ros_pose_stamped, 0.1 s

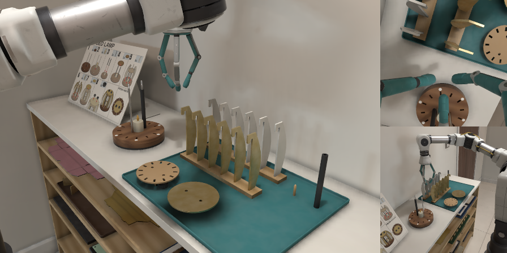R 575 -4 214, 0 0 -100, -99 14 0, 27, tips 0 -20 199, 17 10 199, -18 10 200. Base. Camera 59 -778 478, 54 75 -39, 81 -58 -1
pose: {position: {x: 0.5747, y: -0.0036, z: 0.2140}, orientation: {x: -0.657, y: 0.754, z: -0.001, w: 0.002}}
gripper: {position: 0.0274}
thumb: {thumb_x: 0.0000, thumb_y: -0.0199, thumb_z: 0.1990}
index: {index_x: 0.0173, index_y: 0.0102, index_z: 0.1993}
middle: {middle_x: -0.0176, middle_y: 0.0102, middle_z: 0.1996}
base: {forward: 0.0000, left: 0.0000, turn_left: 0.000}

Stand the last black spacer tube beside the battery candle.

pose: {position: {x: 0.5895, y: -0.0781, z: 0.2127}, orientation: {x: -0.620, y: 0.784, z: -0.003, w: -0.002}}
gripper: {position: 0.0273}
thumb: {thumb_x: 0.0000, thumb_y: -0.0200, thumb_z: 0.1989}
index: {index_x: 0.0174, index_y: 0.0105, index_z: 0.1992}
middle: {middle_x: -0.0182, middle_y: 0.0102, middle_z: 0.1995}
